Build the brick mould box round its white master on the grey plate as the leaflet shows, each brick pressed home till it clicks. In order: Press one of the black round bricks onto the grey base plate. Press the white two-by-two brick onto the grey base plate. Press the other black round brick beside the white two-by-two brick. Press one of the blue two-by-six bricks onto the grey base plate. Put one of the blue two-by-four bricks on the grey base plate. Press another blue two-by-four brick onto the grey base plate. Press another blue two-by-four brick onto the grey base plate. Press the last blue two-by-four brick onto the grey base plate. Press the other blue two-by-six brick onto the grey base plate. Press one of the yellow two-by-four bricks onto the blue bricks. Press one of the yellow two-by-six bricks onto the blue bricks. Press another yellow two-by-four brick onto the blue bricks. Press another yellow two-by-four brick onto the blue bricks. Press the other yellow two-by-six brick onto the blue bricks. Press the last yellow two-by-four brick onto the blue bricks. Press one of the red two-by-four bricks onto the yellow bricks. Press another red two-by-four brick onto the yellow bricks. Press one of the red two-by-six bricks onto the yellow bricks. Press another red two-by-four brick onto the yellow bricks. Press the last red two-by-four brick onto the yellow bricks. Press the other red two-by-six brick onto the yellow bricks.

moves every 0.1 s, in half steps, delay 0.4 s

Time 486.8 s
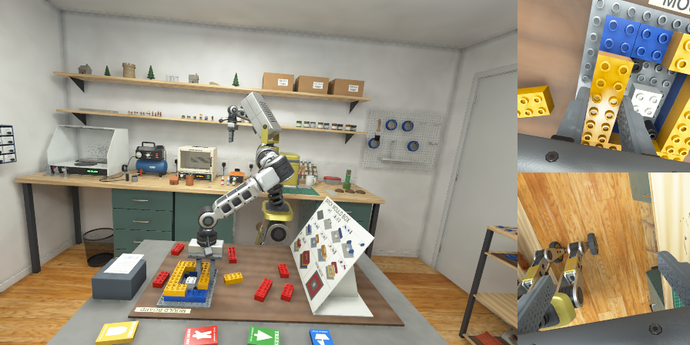C511 R458529668500600500499500600110e521495692 L469631428500600500400500496031e525536448

L500510500
L499506502
L499502502500500500510
L500502500500500500507
L500502500
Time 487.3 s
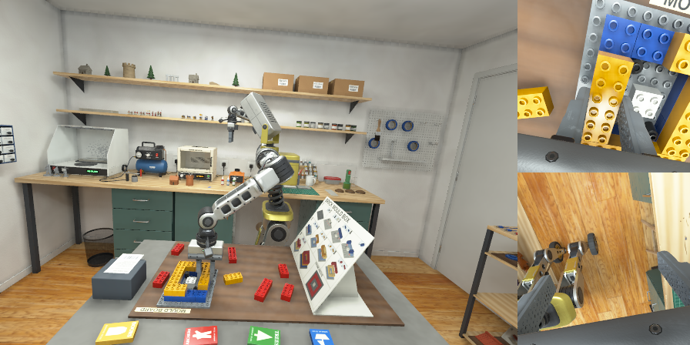C511 R457529667500600500499500600110e521496692 L469631428500600500400500496031e525536448

hold
hold
hold
L500480500
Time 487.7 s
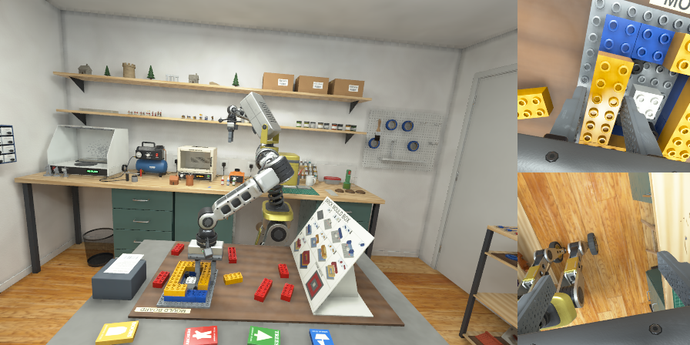C511 R457529667500600500499500600110e521495692 L469631428500600500400500496038e525536448

L500460500500502500500
L507448504500520500500
L514446508501540498500e536482506
L526456512500552500500e537478509
L535472517500556500515e538474511
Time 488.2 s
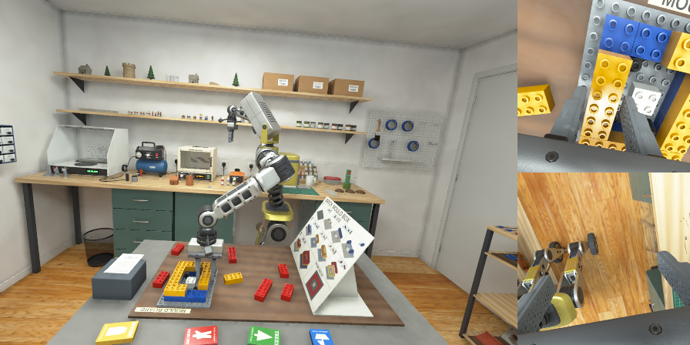C511 R457529667500600500499500600110e521495692 L469627428500600500400500497038e527534448

L538486520501558498500
L536494519502558501500
L538508520502560501500
L538518520500560500500
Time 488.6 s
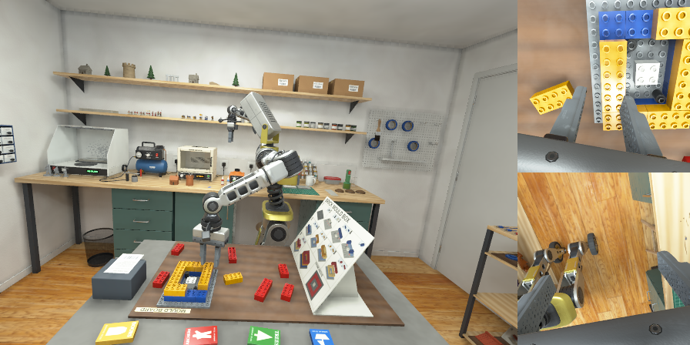C511 R457529667500600500499500600110e521495692 L474617431500600500406500533040e535529450

L538530520500558500500
L535538517500554500500
L524538511500544500500
L512534508500534500500
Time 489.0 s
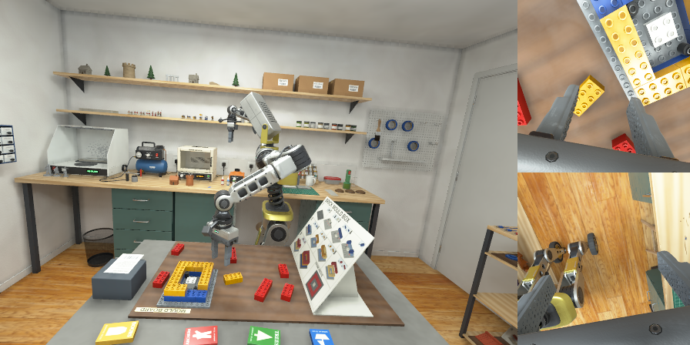C511 R457529667500600500499500600110e521495692 L482618435500600500430500571053e541524453

L505524504500520500500
L502514501500510500500
hold
hold
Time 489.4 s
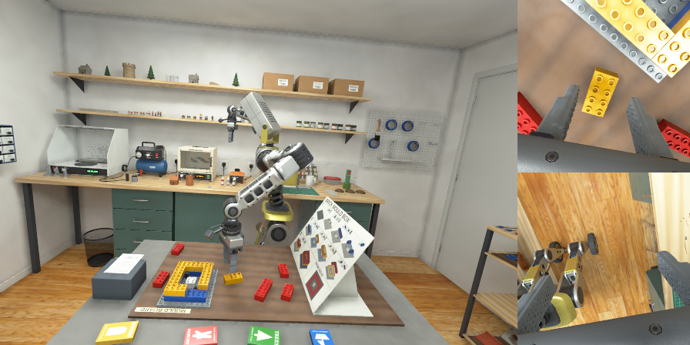C511 R457529667500600500499500600110e521495692 L488626438500600500459500591053e541524453

hold
L500516500e497512497
L501532498
L501536498
L501534498
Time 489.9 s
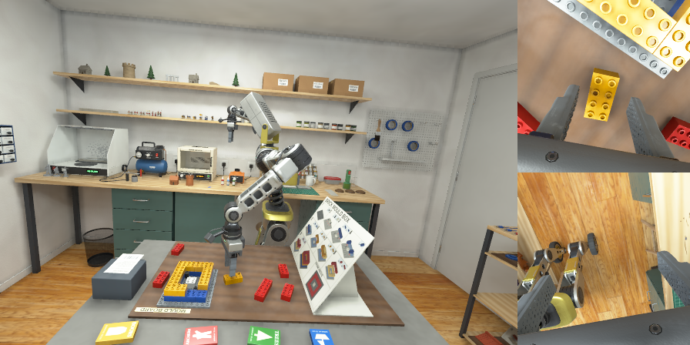C511 R457529667500600500499500600110e521495692 L488628438500600500463500593053e540525452

L500524500
L500514500500502500500
hold
L500502500500500500500
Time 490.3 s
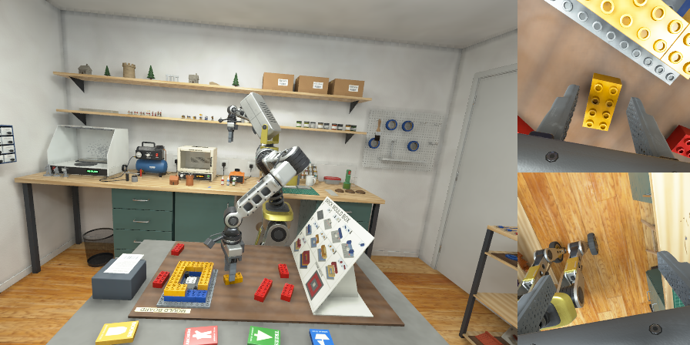C511 R457529667500600500499500600110e521496692 L488635438500600500463500593053e537529451

L500500500500500500460
L500500500500500500460
L500500500500500500460
L500500500500500500490
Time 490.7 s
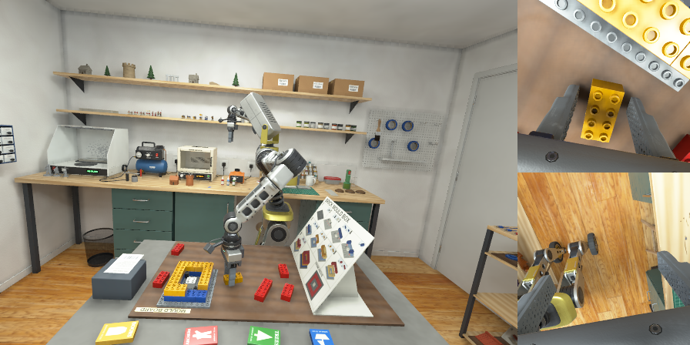C511 R457529667500600500499500600110e521496692 L488637438500600500463500593053e536529450

L500498500500500500490
L500498500500500500490
L500500500
hold
hold
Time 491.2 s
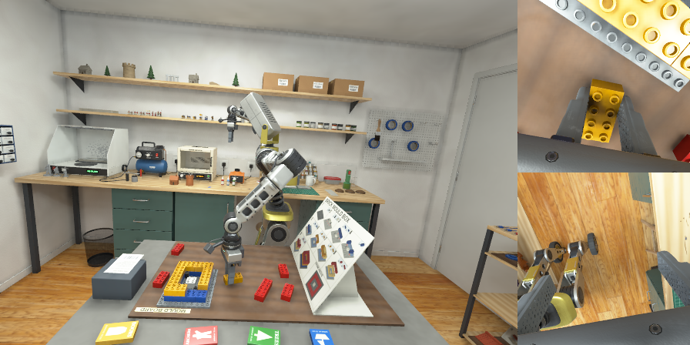C511 R457529667500600500499500600110e521496692 L488637438500600500463500593031e536529450

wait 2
L500482500
L498458499
L493436494500504500500
L486420485500510500500
L468422468500514500500e515498505
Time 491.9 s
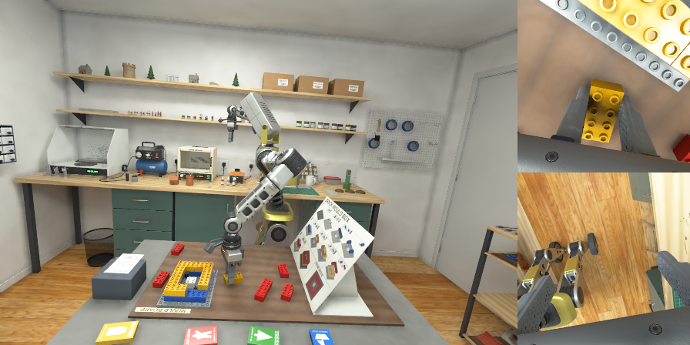C511 R457529667500600500499500600110e521496692 L488637438500600500463500593031e536529451

L448434449501516498500
L431454436501520498500
L425474428500524500500
L425502428499524502500
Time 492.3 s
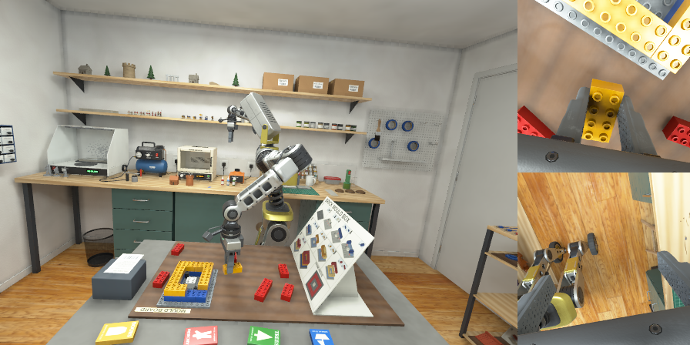C511 R457529667500600500499500600110e521495692 L486622436500600500468500595031e542525453

L434528435499522502500
L453544453498516499500
L474548474496512499500
L491536489
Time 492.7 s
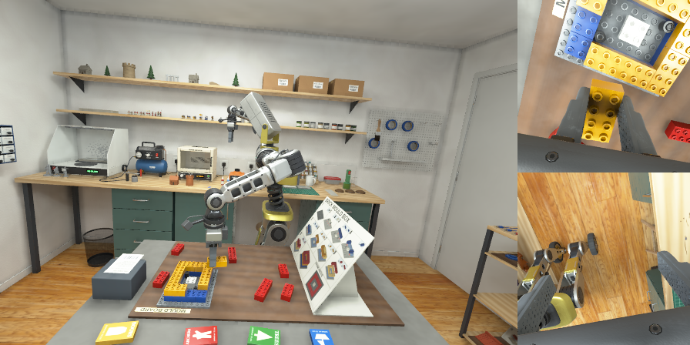C511 R457529667500600500499500600110e521495692 L471613421500600501484499599031e529534449

L497520495499504502500
L501508498
L500502500500500500500
hold
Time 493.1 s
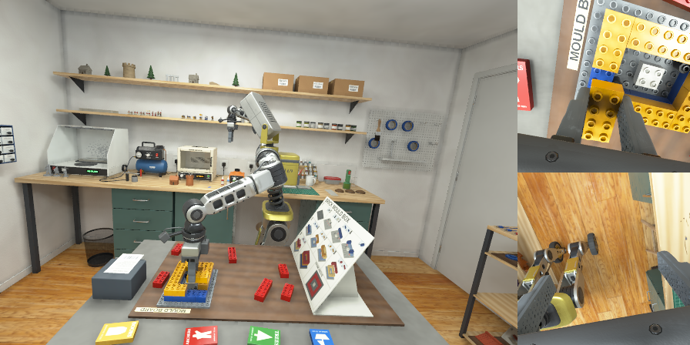C511 R457529667500600500499500600110e521495692 L462622413501600500496500600031e519541448

hold
L501504498
L502508499
L502516499
